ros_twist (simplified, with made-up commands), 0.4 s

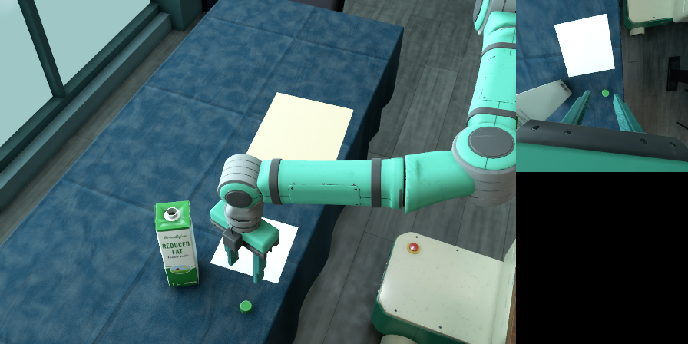R 400 564 875, 0 -1 -100, -97 26 0, 56. Camera 143 1098 1839, 26 -61 -75, -92 -40 0

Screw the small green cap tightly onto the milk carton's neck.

twist: {linear: {x: -0.022, y: 0.050, z: -0.124}, angular: {x: -0.02, y: 0.01, z: 0.51}}
gripper: {position: 0.050}
